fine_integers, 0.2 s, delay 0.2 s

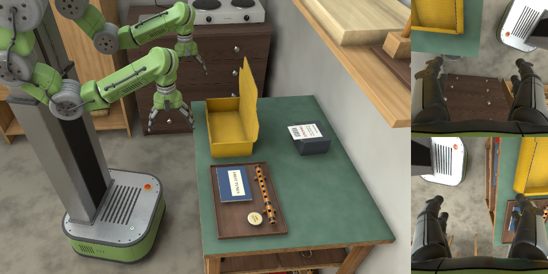R 381 -69 173, 2 3 -100, 97 23 3, 126, tips 18 -74 147, 18 74 147, -18 74 147, -18 -74 147. L 369 268 173, 4 -2 -100, -95 -31 -3, 126, tips 18 74 147, 18 -74 147, -18 -74 147, -18 74 147. Base. Camera 643 -871 894, -13 72 -68, 99 17 0
38105,-6854,17250,-19395,-24626,-613,12610,1842,-7382,14668,1842,7362,14674,-1842,7362,14674,-1842,-7363,14674,36889,26780,17286,-25405,18350,-726,12610,1842,7402,14656,1842,-7410,14652,-1842,-7410,14652,-1842,7409,14652,0,0,0

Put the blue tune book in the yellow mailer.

38175,-6842,17220,-19397,-24628,-609,12610,1842,-7381,14669,1842,7362,14675,-1842,7362,14674,-1842,-7362,14674,36964,26794,17247,-25409,18352,-718,12610,1842,7402,14656,1842,-7410,14652,-1842,-7410,14652,-1842,7410,14652,1447,-6539,1768
